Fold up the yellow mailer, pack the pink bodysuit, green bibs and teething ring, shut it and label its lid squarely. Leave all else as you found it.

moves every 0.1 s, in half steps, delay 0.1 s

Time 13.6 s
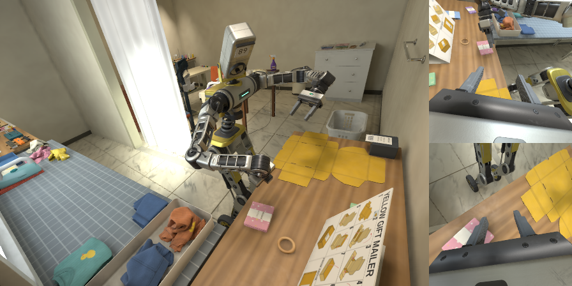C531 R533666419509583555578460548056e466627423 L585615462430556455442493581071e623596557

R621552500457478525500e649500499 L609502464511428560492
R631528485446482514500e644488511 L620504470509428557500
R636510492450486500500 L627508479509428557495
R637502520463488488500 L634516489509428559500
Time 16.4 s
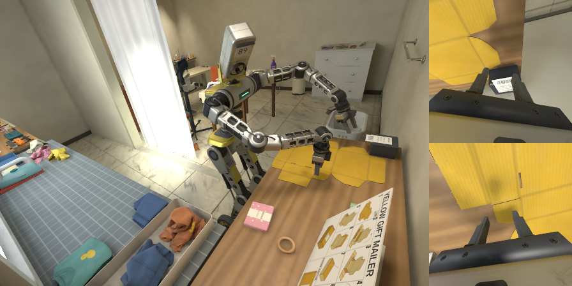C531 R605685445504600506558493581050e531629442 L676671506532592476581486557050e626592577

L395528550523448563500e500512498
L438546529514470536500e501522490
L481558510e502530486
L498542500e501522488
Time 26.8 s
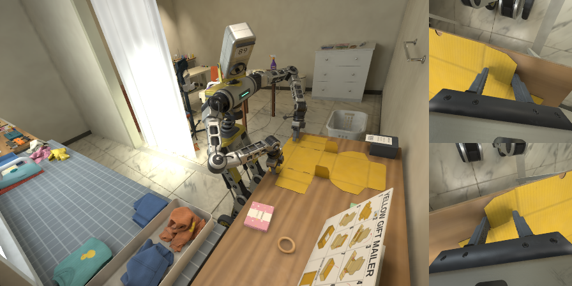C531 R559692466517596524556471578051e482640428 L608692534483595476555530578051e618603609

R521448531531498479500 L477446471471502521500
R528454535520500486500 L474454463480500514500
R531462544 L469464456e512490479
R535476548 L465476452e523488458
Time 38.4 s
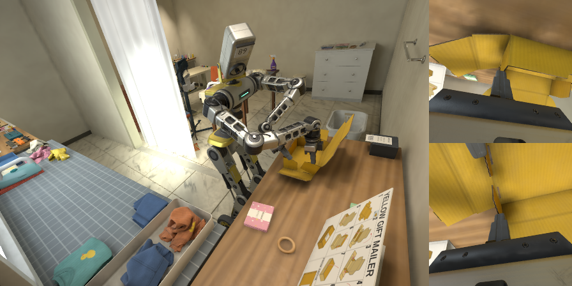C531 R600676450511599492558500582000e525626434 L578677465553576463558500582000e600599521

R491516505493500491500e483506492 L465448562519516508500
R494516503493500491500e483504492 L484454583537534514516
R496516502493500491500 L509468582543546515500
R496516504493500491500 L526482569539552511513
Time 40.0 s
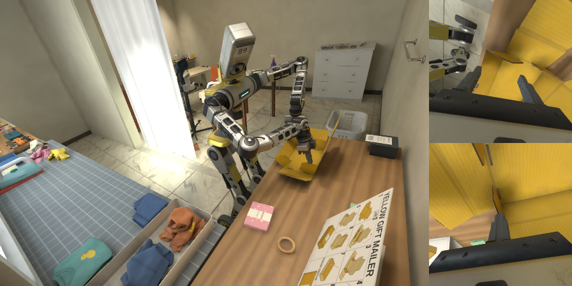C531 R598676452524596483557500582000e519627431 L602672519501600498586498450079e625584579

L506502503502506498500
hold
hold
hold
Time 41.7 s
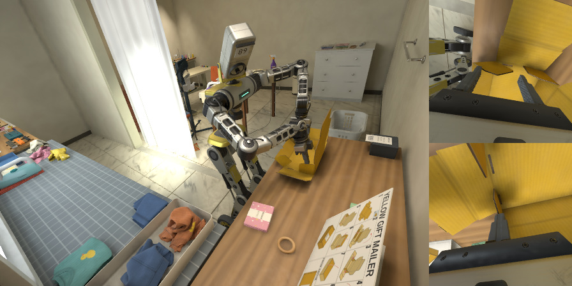C531 R595678454523596483557500582000e518629431 L609677518500600500581500442079e625589581

L531502477
L533506476
L533512476
L533518478
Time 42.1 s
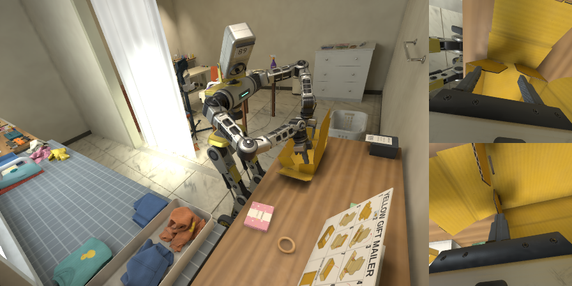C531 R595678454524596483557500582000e518629431 L615676514500600500581501442079e625589578

L528524481
L524528485
L513530491
R496500498502500498516 L504528498
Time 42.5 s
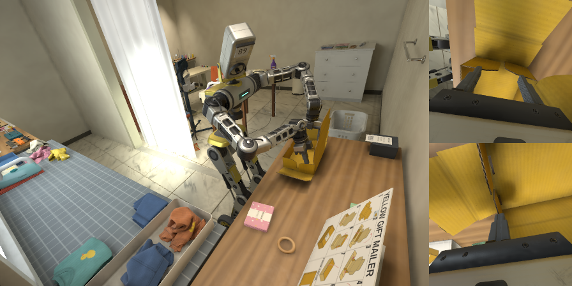C531 R595678454524596483557500582000e518629431 L621678509500600500581500442079e626591574

R477468487507502489500 L500526502
R457436471513504477517 Le500502498
R430436446515504472500 L495524505
R410462425515504472510
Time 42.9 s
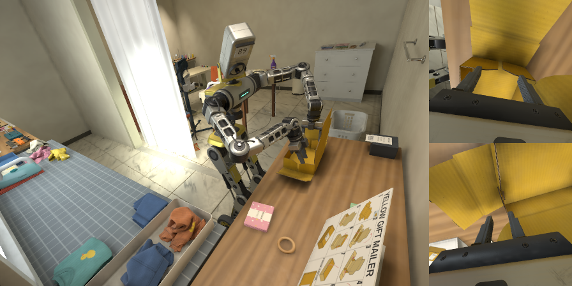C531 R588669450534593489558488580033e509627426 L622679508501600500581499442079e625592573

R409496415515504472500e320474471
R417524414516502470507
R426554411516504470500
R438570414515504474500
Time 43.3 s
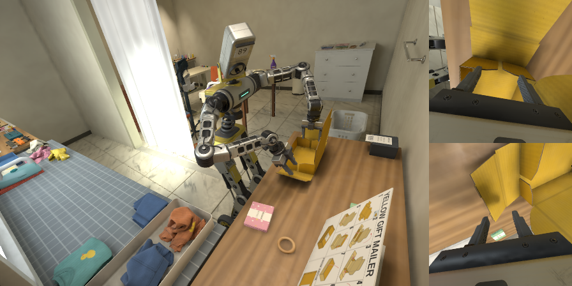C531 R569670432554584498555466577050e473622420 L622679508501600500581499442079e625591573

R463550441508502483500
R485520474503502492500
R499506494
hold
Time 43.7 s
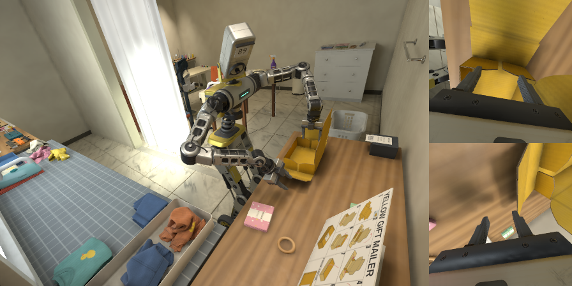C531 R561679422563578502552456573050e457619423 L622679508501600500581499442079e625591573

hold
hold
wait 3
R504500500
hold
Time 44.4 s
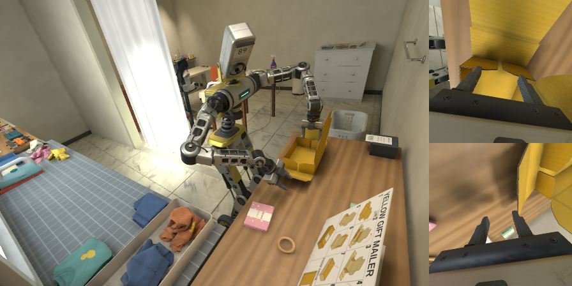C531 R562679422563578502552456573050e457619423 L622679508501600500581499442078e625591573

hold
hold
R505534507507500495500
R508560515511502491500
R515548524509502493500
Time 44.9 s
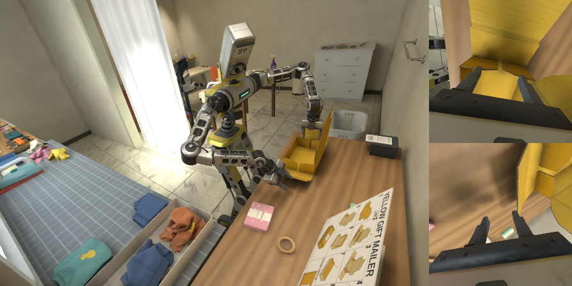C531 R562681423564577503551454573050e458620423 L622679508501600499581499442079e625591573

R524512533
R526474535
R526448535500500502500
R532436540495500505500
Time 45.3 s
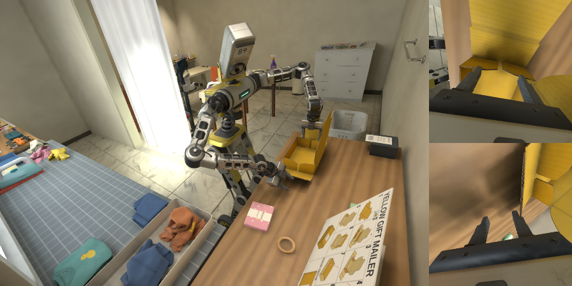C531 R566685429566575506551450570050e460625424 L622679508501600500581499442078e625591573

R539432549487500511500e548504487
R547436560482500514500
R554444571478500516500
R561462582474500519500
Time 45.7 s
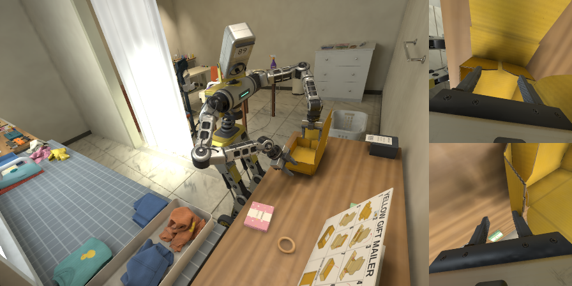C531 R574671439561579499554459574050e471626421 L622679508501600500581499442079e625591573

R562480586471500521500
R556506575474500519500e639516532
R542528557476500517500
R526544535478500518500
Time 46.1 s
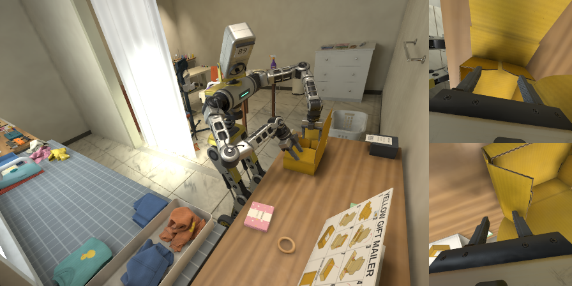C531 R586666457550585483558482580050e501631425 L622679508501600499581499442079e625591573

R518552522480498516507
R511562513489498511500
R507570509
R503568506500500502500
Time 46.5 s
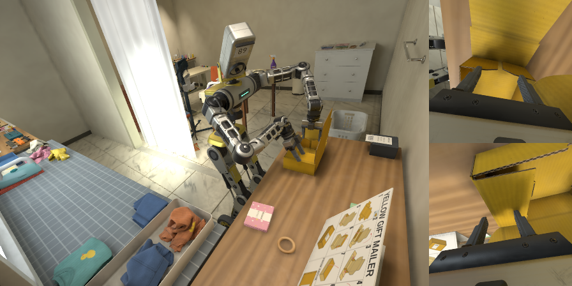C531 R591676462541586471559500581057e513635432 L622679508501600499581499442079e625591573

R502560502
R500550498
R497542494502500500490e490508499
R491528487
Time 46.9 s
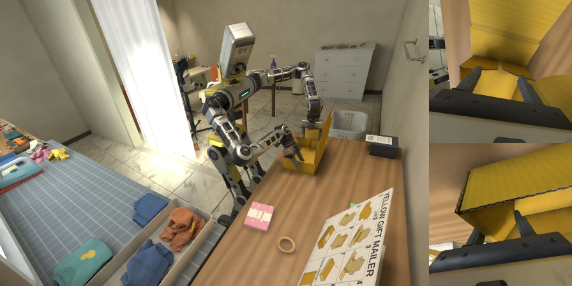C531 R591688463541586471559500581057e512640435 L622679508501600499581499442079e625591573

R490512483500500500483
R490504483
R492502485500500502490
R494502485498500502469
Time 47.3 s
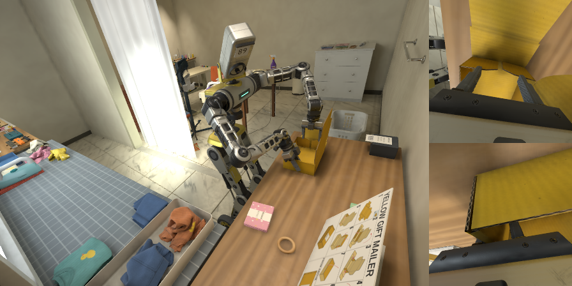C531 R589692461542586472558499581031e509640434 L622679508501600499581499442078e625591573

hold
R502504500
R502504500500500502500
R502508500
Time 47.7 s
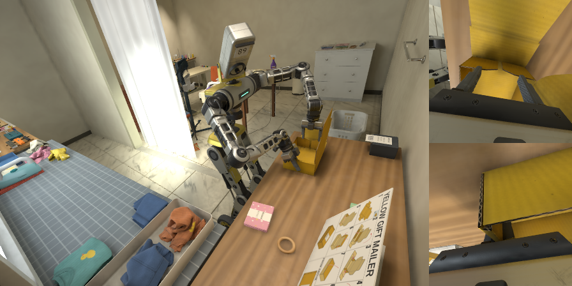C531 R588692459541586471558500581009e507640433 L621679508501600499581499442079e625591573

R502514500
R502526500
R502540500500500500508
R502542500
R502542500
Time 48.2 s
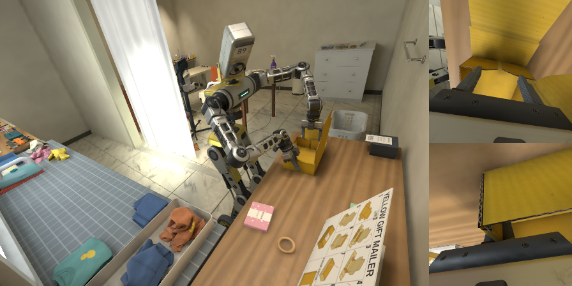C531 R588692459541586471558500581010e508640433 L621679508501600499581498442079e625591573

hold
R502534500500500500510
R504536500500500498503
R504536498
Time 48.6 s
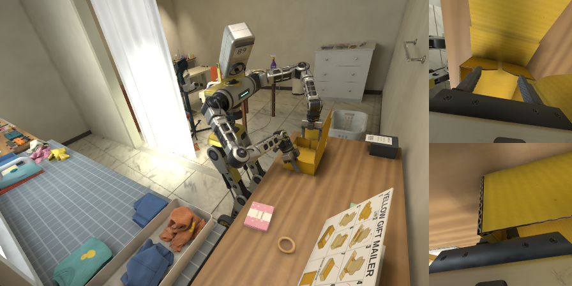C531 R588693459540587472558500581020e508640433 L621679508501600499581499442078e625591573

R502538496496502498500
R502534496494502497496 L497518508500494504493
R502522496494502497500 L494488513491470509500
R504508498 L499452522478444516491
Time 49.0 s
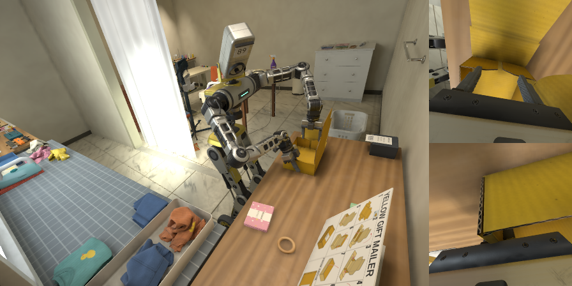C531 R588694459539588473558500581010e508641433 L621679509500600499582499443072e625592573

R504506498 L516438536470430517500
R506504499 L530450556470428519492e477498632
R506506499 L542468571472428519500e462506638
L549480578472428519495
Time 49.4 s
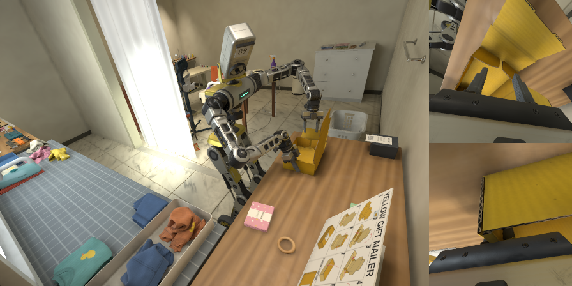C531 R588693459539588472558500581010e508641433 L624669517493597479599504486055e623591596

L552496574472430519500
L557512567472430517500
L560536557472430517500
L564552552472430517500
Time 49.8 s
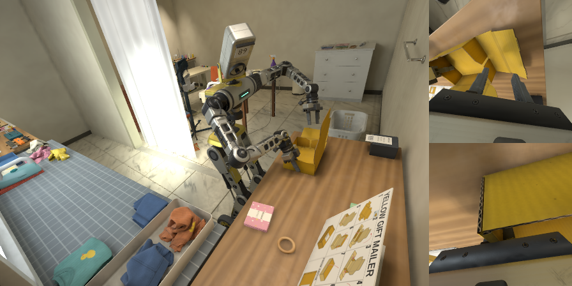C531 R588693459539588472558500581010e508641433 L635667533498590455591519536050e611596621

L565560548472430519500
L561556545474434517500
L539536531483456510500
L517516512494482503500
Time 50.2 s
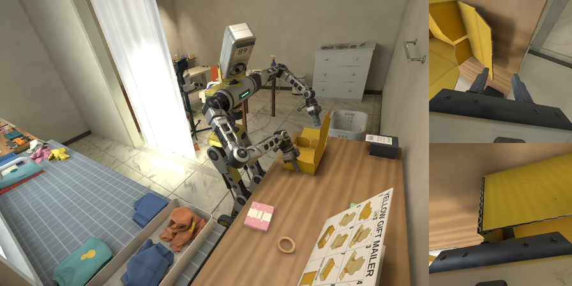C531 R588693459539588472558500581010e508641433 L648678543514579441559541569050e605601629

hold
hold
L500500500500500500500
hold
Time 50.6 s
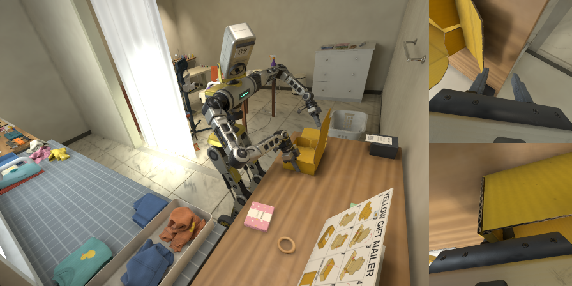C531 R588693459539588472558500581010e508641433 L650680545518578440553544573050e605601629

L500506498
L493532491493500505500
L485556486489498509500
L480544478491498505500
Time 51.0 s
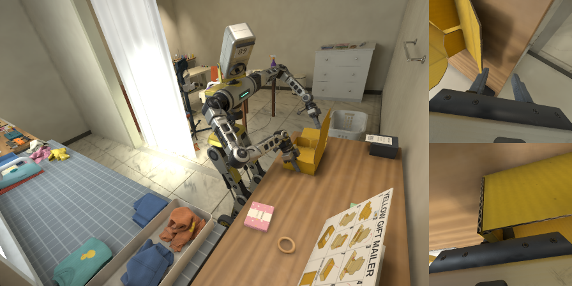C531 R588693459539588472558500581010e508641433 L649684544516576437551548571050e606601628

L477512469
L476474465500500500500e500496498
L474448465502500500500e491494511
L468438460506500497500
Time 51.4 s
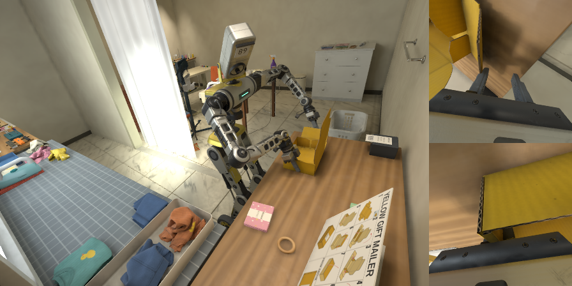C531 R588693459539588472558500581010e508641433 L644684538516575435550550570050e608602625

L465434452513500493500
L461434441518500488500
L452440428522500484500
L445456419524500483500
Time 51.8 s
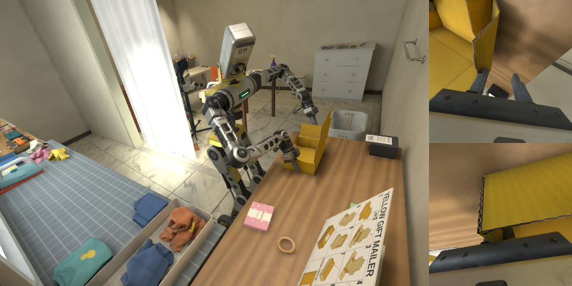C531 R588693459539588472558500581010e508641433 L636670527521580443553539575050e609600624

L442476413526500481500
L447502421526500481500
L457524437524500483500
L471542458524498485500e529508389
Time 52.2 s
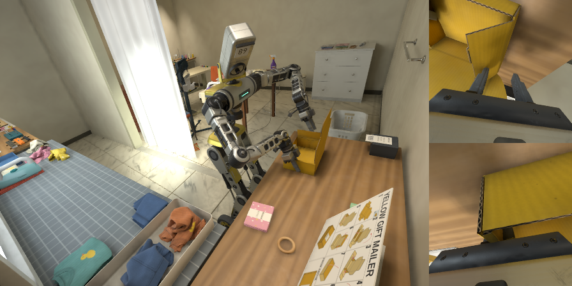C531 R588693459539588472558500581009e508641433 L624667510533585460557516580050e622599602

L481550474522500484507e516512401
L490558485515500490500e507522436
L493568491e501532460
L496568498
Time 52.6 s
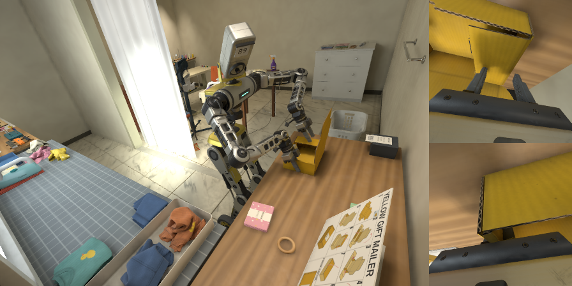C531 R588693459539588472558500581009e508640433 L621677504541586471557500582056e626602582

L498562500
L502552502
L505544505500502500490
L509530509
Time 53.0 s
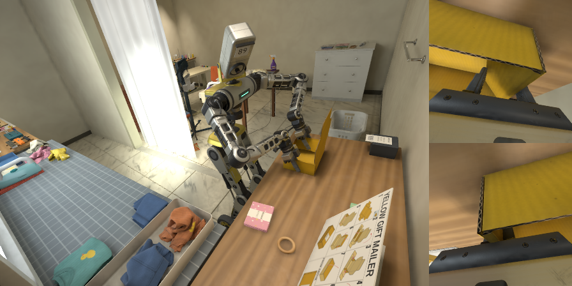C531 R588693459539588472558500581009e508641433 L620689504541587471558500582057e625609578

L511516513500500500490
L512506516502498500483
L510504515502500500462
L509502511
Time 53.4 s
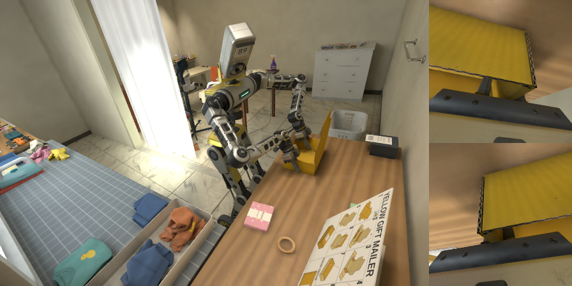C531 R588693459539588472558500581009e508641433 L622692506541587471558501582027e625611581

hold
L498508496
L498512496
L498524496
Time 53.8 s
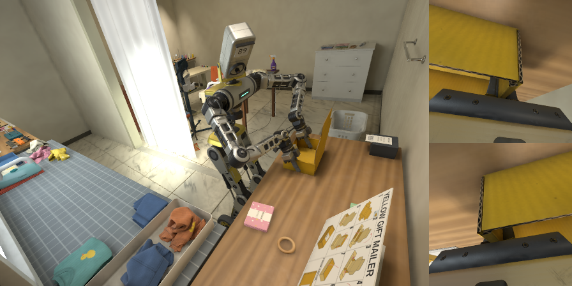C531 R588693459539588472558500581009e508640433 L623692508541586471558500582009e625610583

L498538496500500502508
L498544496e498518486
hold
L498532496
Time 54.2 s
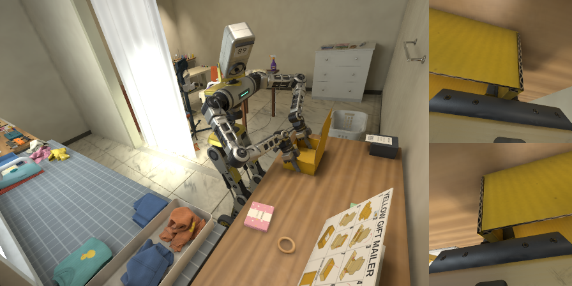C531 R588693459539587472558500581009e508640434 L623693508540587472558499582010e625611582

L500532496498500498510
L500534496498500498503
L500536496
hold
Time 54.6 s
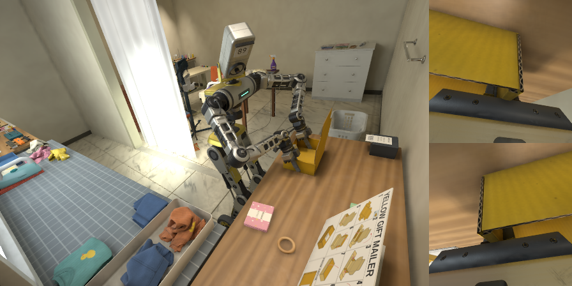C531 R588693459539587472558500581009e508640434 L623694508539588472558500581012e625610582

L502534496499498494497
L502522496
L503508494
L503504494495500495497
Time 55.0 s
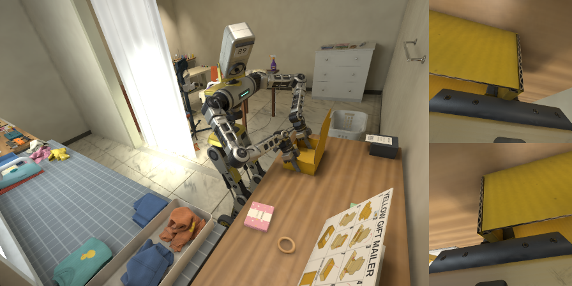C531 R588693459539587472558500581009e508641433 L623694508539588473558500582010e625610581

hold
hold
R502508500498500498509 L501504492495500493509
hold
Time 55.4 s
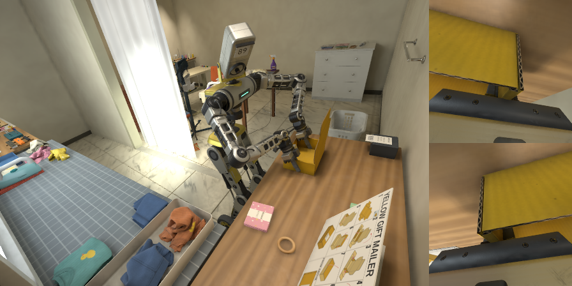C531 R588693459539587471558500581010e508641433 L623694508539588473558500582010e625610582

L500508496496500496500
hold
R498488504500500498508 L496490502500500498508
R482436512502500502500e502476484 L482442512502500502500e504466517
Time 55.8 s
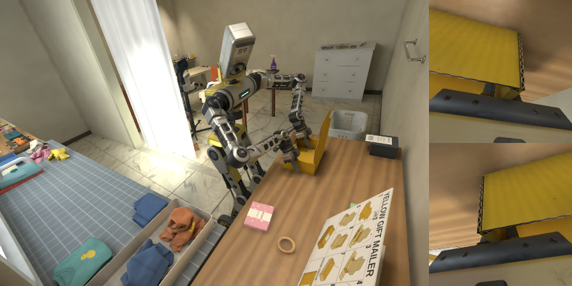C531 R588693459539587472558500581026e508640433 L623693508539587471558500581026e625611582

R466392512504502504504e501460474 L475400525504500504500e504442537
R448394498507510507500e489460471 L475392543507500511500e497436556
R435426468513524508514e463470470 L488412565510500521500
R424466431517544506500e429480468 L507440591514502538500
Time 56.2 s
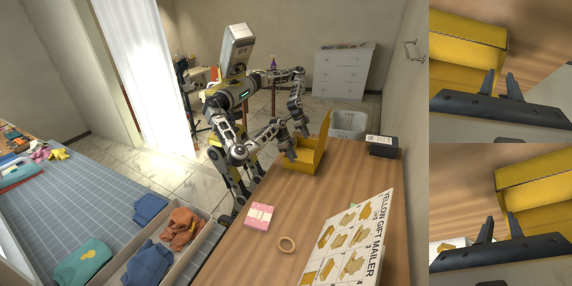C531 R579674460535590474562499578043e507634429 L618674515533591475558501581026e625601589

R412492405519558506514e405484469 L521462611516504552500
R408506395521562507500e392480473 L528472620513504558500
R408508393522564505514e391472481 L524478602510504550500
R408508393522564505500 L512486556505504529500
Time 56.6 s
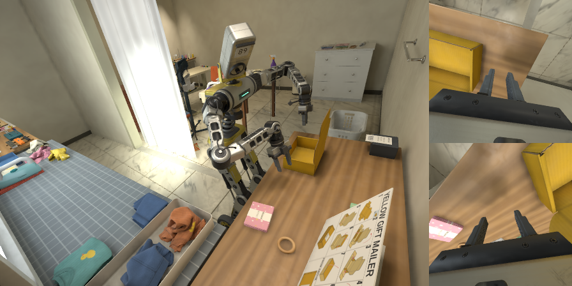C531 R561672440520595477589492545071e488630422 L622666539498599484557514581026e616595614

R408510393521562507514
R408510393521560507500
R410508393519562506514
R410508393519562506500
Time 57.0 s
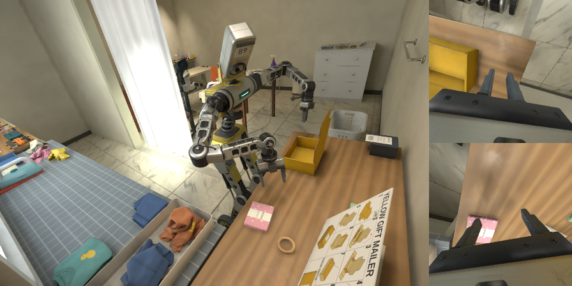C531 R541674416508599486600492499099e467622421 L623665543490598486557518580026e613595619

R413514397520558504510
R422528410518552504500
R441536433512540503500
R472528466506520503500
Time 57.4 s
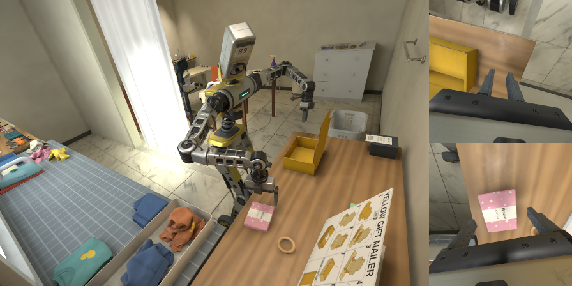C531 R523678396501600499591499458110e456616422 L623665543490598486557517580026e613595619

R493514491
hold
hold
hold
hold
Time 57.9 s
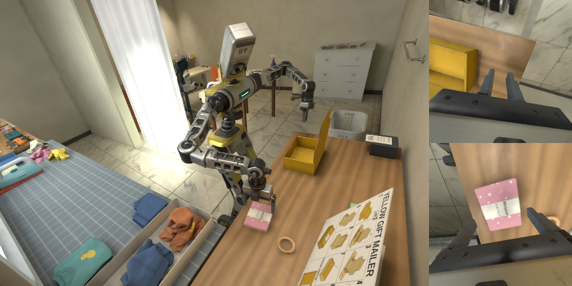C531 R521681393500600500588500453110e456617423 L623665543490598486557517580026e613595619

hold
L500500502
hold
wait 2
R504528502
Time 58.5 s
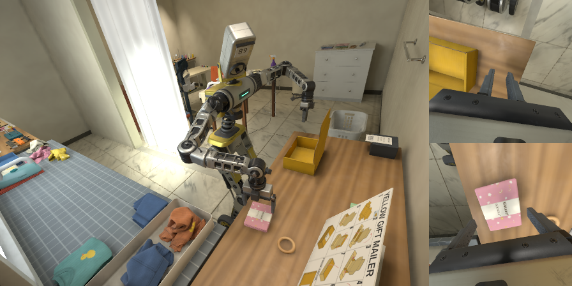C531 R521681393500600500589500454110e456617423 L623665543490598486557517580026e613596619

R506554503
R504568502500498500500e512520501
R500562500e510516501
R500538500
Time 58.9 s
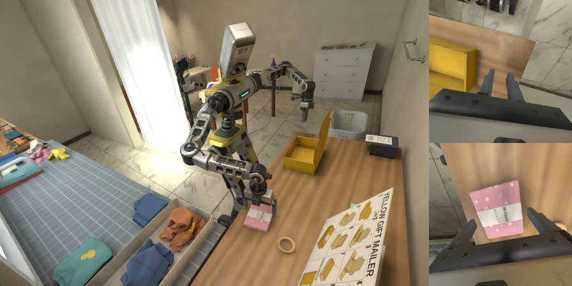C531 R522690394500600500589500454110e458620423 L623665543490598486557517580026e613596619

R500518502
R500504500
hold
R500498498500500500478
